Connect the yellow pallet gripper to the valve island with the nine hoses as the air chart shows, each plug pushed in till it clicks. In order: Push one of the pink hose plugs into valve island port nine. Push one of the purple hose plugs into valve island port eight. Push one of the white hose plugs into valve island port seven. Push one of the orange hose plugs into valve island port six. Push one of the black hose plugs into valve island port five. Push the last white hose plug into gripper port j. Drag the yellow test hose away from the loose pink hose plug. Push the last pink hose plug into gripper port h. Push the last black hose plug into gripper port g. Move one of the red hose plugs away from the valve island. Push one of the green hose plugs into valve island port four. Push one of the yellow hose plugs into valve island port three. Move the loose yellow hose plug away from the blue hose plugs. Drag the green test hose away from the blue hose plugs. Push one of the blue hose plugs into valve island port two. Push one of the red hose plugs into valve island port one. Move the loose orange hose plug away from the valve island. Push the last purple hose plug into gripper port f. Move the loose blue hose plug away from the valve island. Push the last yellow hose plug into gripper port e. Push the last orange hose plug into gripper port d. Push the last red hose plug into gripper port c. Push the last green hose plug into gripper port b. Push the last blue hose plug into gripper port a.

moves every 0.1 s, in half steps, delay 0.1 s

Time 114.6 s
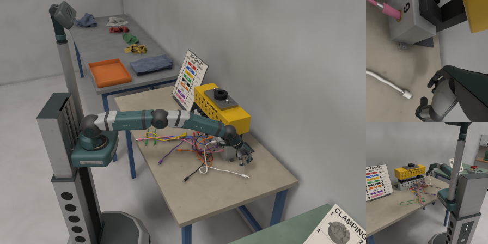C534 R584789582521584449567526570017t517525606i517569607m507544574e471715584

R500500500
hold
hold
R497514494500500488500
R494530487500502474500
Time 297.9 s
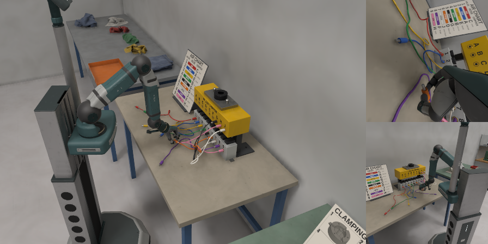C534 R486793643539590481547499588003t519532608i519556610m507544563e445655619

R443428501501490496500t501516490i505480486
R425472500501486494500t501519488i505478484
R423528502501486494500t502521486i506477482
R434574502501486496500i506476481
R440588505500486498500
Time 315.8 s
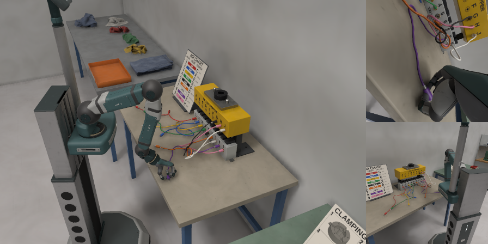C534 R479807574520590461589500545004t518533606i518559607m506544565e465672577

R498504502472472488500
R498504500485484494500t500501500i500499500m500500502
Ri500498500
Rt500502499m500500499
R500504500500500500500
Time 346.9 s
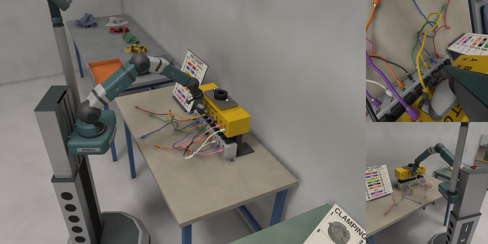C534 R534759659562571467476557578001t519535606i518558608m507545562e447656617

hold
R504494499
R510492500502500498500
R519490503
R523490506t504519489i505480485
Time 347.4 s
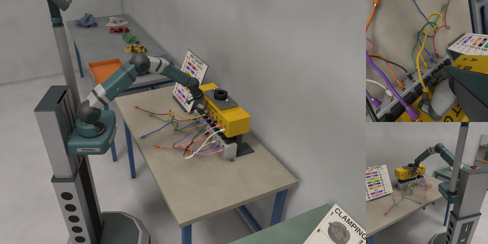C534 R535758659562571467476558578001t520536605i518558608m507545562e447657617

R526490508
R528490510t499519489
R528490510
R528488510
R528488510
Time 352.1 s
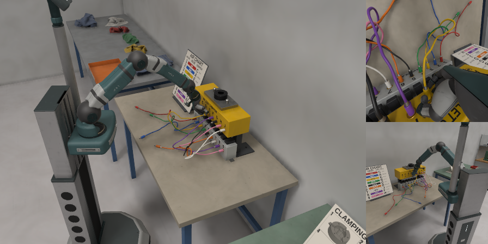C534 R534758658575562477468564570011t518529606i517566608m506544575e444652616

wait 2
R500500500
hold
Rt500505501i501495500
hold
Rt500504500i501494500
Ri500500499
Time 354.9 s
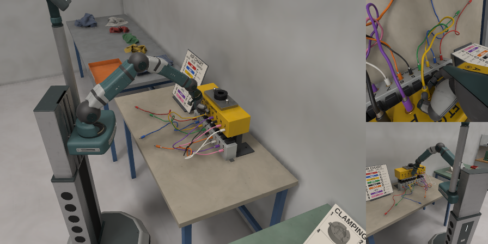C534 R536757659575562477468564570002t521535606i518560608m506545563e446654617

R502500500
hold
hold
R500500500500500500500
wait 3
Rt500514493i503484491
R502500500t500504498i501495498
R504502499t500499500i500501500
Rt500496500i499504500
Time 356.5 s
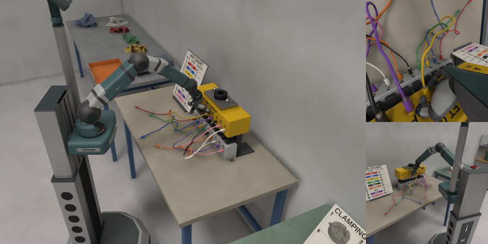C534 R536757660575562477468564570016t518525607i517569608m506544568e446654617

R482484503500498500500i500499500m500499505
R464470502
R444456494500498500500m500500502
R433452488503504504500
R437466486509530517500
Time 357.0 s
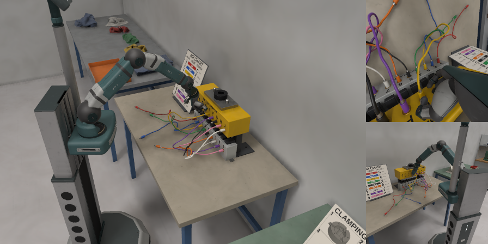C534 R528750659575562479467563570015t517526606i517568608m506543574e438644614

R445486486515556530500t500500501
R456502489516576538500
R460510490516588540500
R462516490514594538500
R464520489509594535500
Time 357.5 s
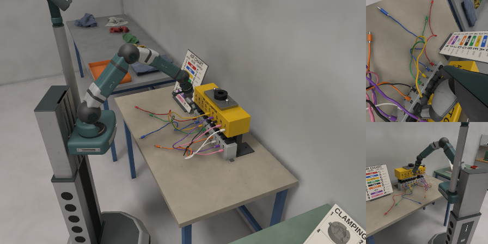C534 R513749655533583455501547588015t517526607i517568608m506543574e437643614

R466522489505594534500
R464524487503596532500
R463524483500598528500
R463524482496598525500
R461524482494598523500
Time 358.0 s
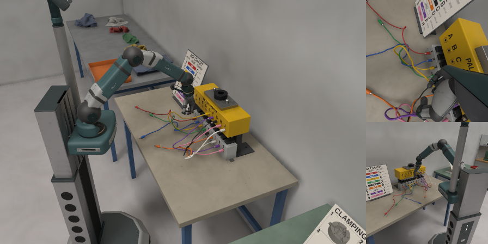C534 R500755651467585459558552563015t517526607i517568608m506543574e441647614

R461526482489598522500
R458524480487598520500
R456524478482596517500
R454526479478596516500
R452528479474596514500
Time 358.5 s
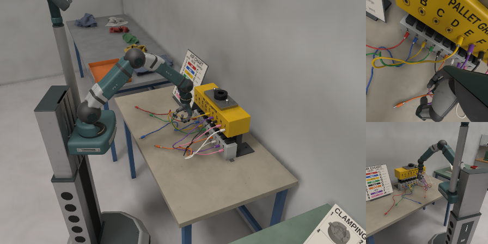C534 R488762648432573499573568492015t517526607i517568608m506543574e442648613

R450532479471594511500
R449534482467594509500
R445538484461592508500
R443542485456590505500
R443550487452588501500
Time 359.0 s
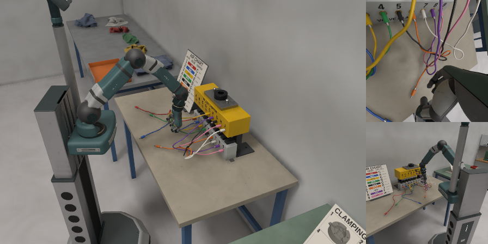C534 R475771644441573535528559424015t517526607i517568608m506543574e443650615

R443554487449584498500
R448558490451572496500
R456556493455558495500
R467546495465542495500
R477532495475528496500
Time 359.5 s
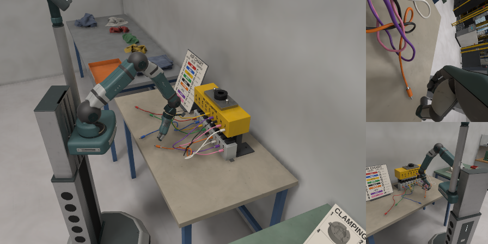C534 R462786641467589531470521407015t517526607i517568608m506543574e445659624

R487516496487516496500
hold
R500500500500500500500
hold
R500504502500498502500
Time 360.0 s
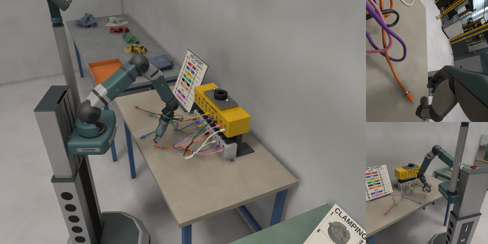C534 R460789640472592526462514409015t517526607i517568608m506543574e445661625

R499524506495498509500
R496546511490496514500
R494564513489494518500
R494566513488494516500
R497556507491498509500
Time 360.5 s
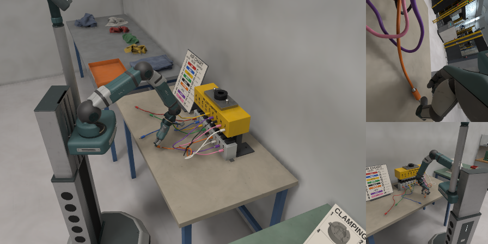C534 R459801642460590517464502407015t517526607i517568608m506543574e449677632

R498540502
R500522498500500500500
hold
hold
Rt500501500i500499500
Rt501505500i501495500
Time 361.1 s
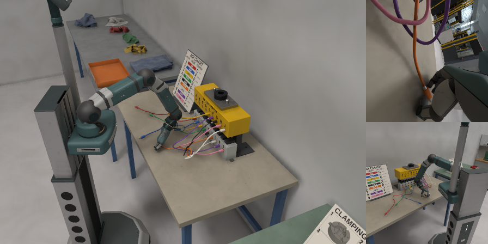C534 R458807643458590516464500407015t517526607i517568607m506543574e450683633

hold
hold
Rt500502500i500496501
Ri500496501
Rt500502500i500496501
Rt500503500i500495500
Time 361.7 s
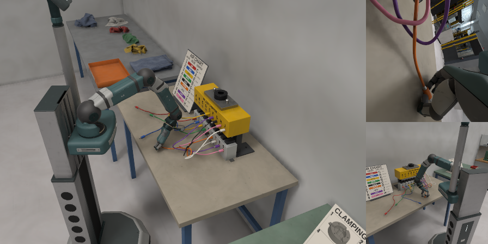C534 R458806643458590516464500407006t517531607i518561608m506543574e450683633

Rt500504500i500495500
Rt501503498i501496498
Rt501511494i502490494m500500497
R500502500t503518489i504483489
Rt502519489i504482488m500500497
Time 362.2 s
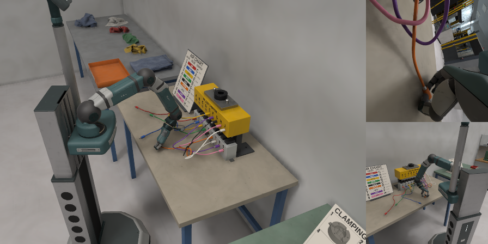C534 R458807643458590516464500407002t518534606i518558607m506544573e450683633

R500484500t502520489i504480488m500500497
R500460500m500500497
R500444500t502517490i504482488m500500497
R502442498t502514493i503486491m500500497
R502458500t502510495i502489493m500500497
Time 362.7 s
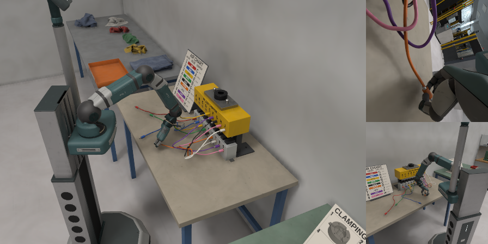C534 R458800643459590516464500407001t517535606i519558608m506544568e449677632

R500480500t501508496i502491494m500500497
Rm500500497
Rt501509496
hold
Rm500501499
R502498500502498502500
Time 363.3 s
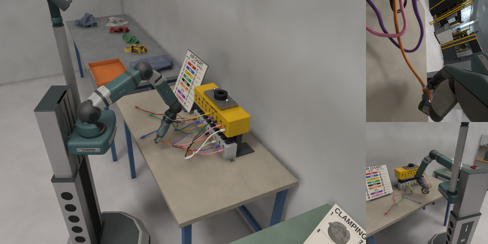C534 R458794643458590516464500407002t517534606i518558608m506544563e448672631

R509492503513488504500
R517482507526478508500
R524472512538464512500
R533464517551450512500
R540458520557438513500
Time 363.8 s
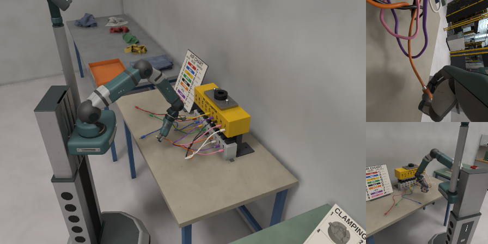C534 R463788646446580526489524404002t517534606i518558608m506545563e448667627

R544452523558428511500
R545452527558422509500i502489494
R543452528556418508500
R541452528551416504500t502512494i503487492
R541450528547414501500t501510496i502489494
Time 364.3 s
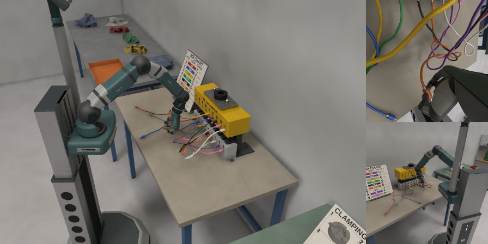C534 R474775652423562514544568441002t518534606i518558608m506545563e446660623

R541452530542412499500t502512494i503487492
R539452528538410498500t501509496i502489494
R540456526536410496500t502512494i503487492
R544458523533408493500t502514493i503486491
R549464519531406491500t502516492i504484489
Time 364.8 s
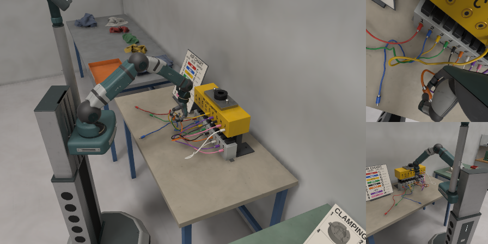C534 R483764658427565477565576508002t518534606i518558608m506545563e444657622

R551468516526406488500t502518490i504482487
R551470514522406486500t502520489i504481486
R551472512520406483500
R550472510517404481500
R550472508513404478500t503519489
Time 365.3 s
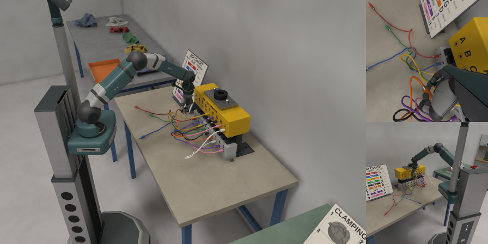C534 R499756661472580446537560571001t517535606i519558608m506545563e443655622

R550472508508404476500
R550474506506406473500
R549476504502410471500
R549484502498416472500
R548508507496434476500t503517491i504482487
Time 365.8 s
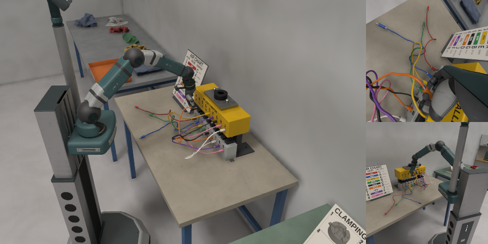C534 R516749664543580457476555580001t517535605i519558608m506545563e440650619

R544532509497458482500t503518490i504481486
R536548511498478490500i504480486
R526546508
R513528504
Rt503517491i504482487
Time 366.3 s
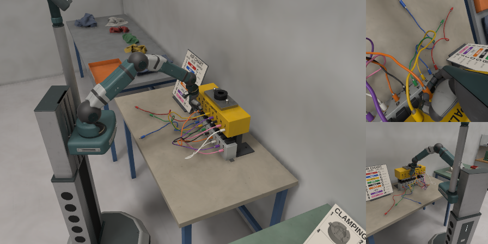C534 R525759666557575466465559573001t518535606i519558608m506545563e445657622

Rt502513494i503485490m500501499
Rt502509497i502489493m500501498
R502500502500502502500t501507497i502490494m500501499
R509498505497506507500
R515498506496510511500m500500501
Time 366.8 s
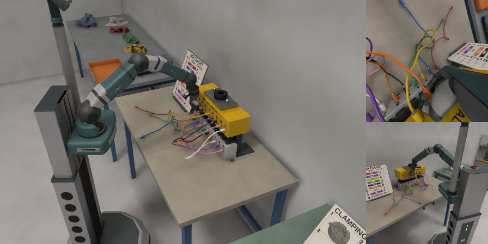C534 R525758667555576464466559573003t518534606i518558608m506546562e446658622

R517500505495508509500
R513500506
R509498505500500500500
R509498503
R511500504t501511495i502488492
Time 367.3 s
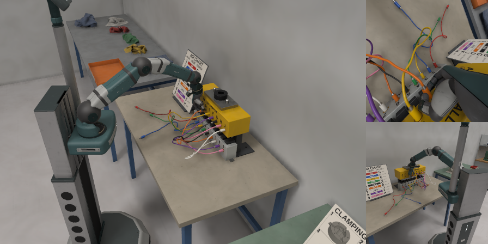C534 R528758668550577461466559573003t518534606i518558608m506546562e448663624

R511500504t501513494i503486491
R509500503t500515493i500485490
Rt501517492i497484489
Rt503519491i502481487
Rt503519490i503481486
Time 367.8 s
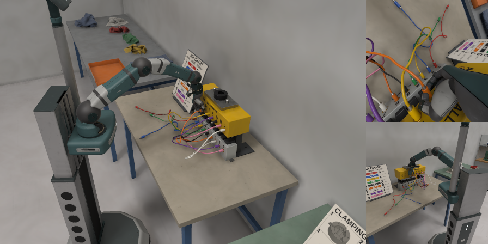C534 R528759668550577461465559573002t518535605i520558608m506546562e448664624

hold
hold
R504496499
R497496496
R491498495
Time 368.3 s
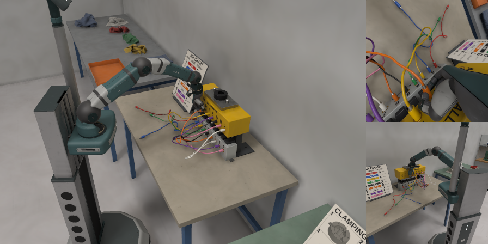C534 R528758668551577462466559573002t519535605i518557607m506546562e448663623

R487500494t501517491i504482487
Rt501513494i503485490m500500499
Rt500509497i502488493
Rt501507498i502490494
hold
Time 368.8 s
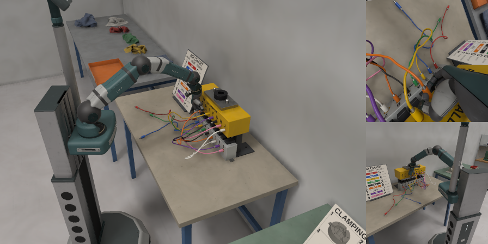C534 R527758667550577461466559573003t518534606i520557608m506546561e447661623

Ri501490493m500500501
hold
hold
R500498502501498496500
R502496502503494493500
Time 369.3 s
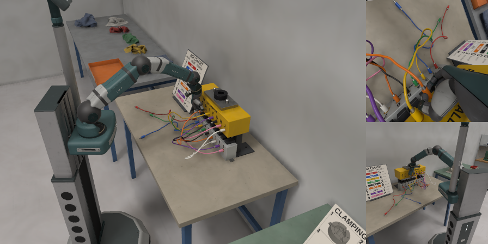C534 R526758667551577462466559573003t518533607i519557607m506546562e447661623

R507498503
R511500504
R511500504
R509498505
R507498505t501510495m500499500
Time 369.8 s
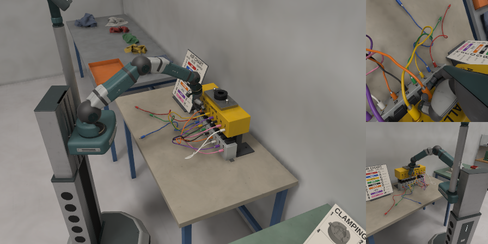C534 R529758668554576464465559573003t518533607i519557607m506546562e447662623

R507500503t501513494i502488492
R507500503t501515493i502486491
Rt501516491i503484489
Rt502518490i504482487
Rt502520489i504481486
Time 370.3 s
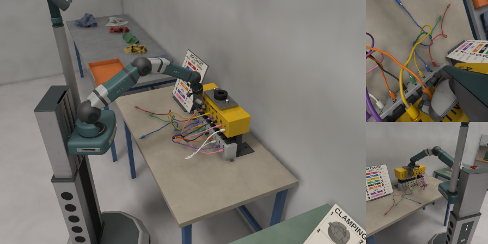C534 R529758669554576464465559573002t518534606i519558607m506545562e448663624

hold
hold
R508498501
R513498504
R519496507
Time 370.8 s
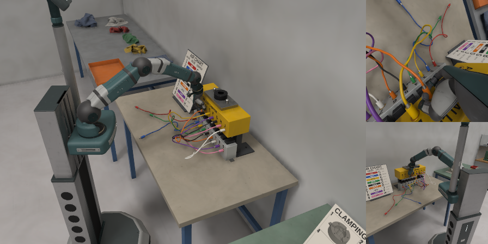C534 R530758669553576463465559573001t519535606i518558607m506545562e448664624

R522496509
R522494509
R520494509
R522494509t501519488i504481487
R522494509
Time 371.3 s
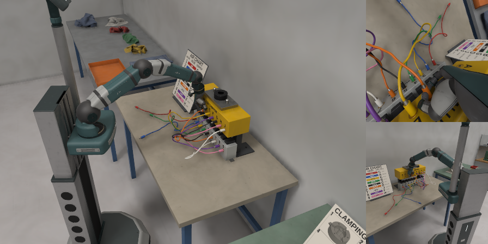C534 R532758670553576464465559572001t520535605i519558607m506545562e450667624

R515494508
R509496505
R507496503
R502498502
hold
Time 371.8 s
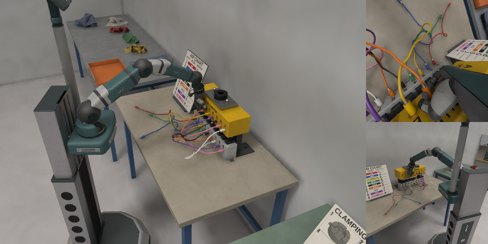C534 R531758669554576464465559573001t520535605i519558608m506545562e449665624

R504498501
hold
hold
R500500500500500500500
hold
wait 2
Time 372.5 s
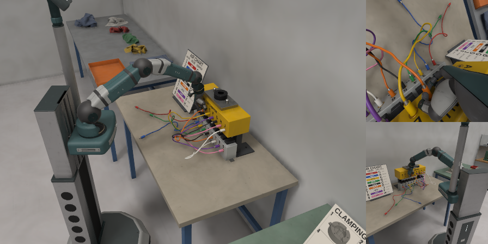C534 R531758669554576464465559573001t519535605i519558608m506545562e449665624

R500500500500500500500
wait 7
Rt501516491i503484490
R502498502t500506497i501493497
R504498501500502500500t500499500i500501500
R506498501t500497500i500503500
Rt500495500i500504500
Rt498491501i499509499m500500502
Rm500499509
